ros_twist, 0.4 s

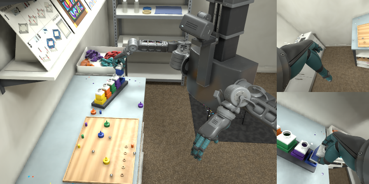R 147 -753 144, 0 0 -100, 51 -86 0, 41, tips 15 18 124, 24 74 125, 6 74 125, -11 43 55. L 451 339 378, 1 0 -100, -100 0 -1, 96, tips 15 12 123, 21 -106 124, 4 -106 125, -13 -107 122. Base. Camera 1088 811 1103, -49 -69 -54, -81 58 0

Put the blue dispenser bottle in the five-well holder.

right_twist: {linear: {x: 0.000, y: -0.001, z: -0.009}, angular: {x: 0.00, y: 0.00, z: 0.00}}
right_gripper: {position: 0.026}
right_thumb: {thumb_x: 0.000, thumb_y: 0.000, thumb_z: 0.000}
right_index: {index_x: 0.000, index_y: 0.000, index_z: 0.000}
right_middle: {middle_x: 0.000, middle_y: 0.000, middle_z: 0.000}
right_ring: {ring_x: 0.000, ring_y: 0.000, ring_z: 0.000}
left_twist: {linear: {x: 0.000, y: 0.000, z: 0.000}, angular: {x: 0.00, y: 0.00, z: 0.00}}
left_gripper: {position: 0.096}
left_thumb: {thumb_x: 0.000, thumb_y: 0.000, thumb_z: 0.000}
left_index: {index_x: 0.000, index_y: 0.000, index_z: 0.000}
left_middle: {middle_x: 0.000, middle_y: 0.000, middle_z: 0.000}
left_ring: {ring_x: 0.000, ring_y: 0.000, ring_z: 0.000}
cmd_vel: {linear: {x: 0.000, y: 0.000}, angular: {z: 0.000}}
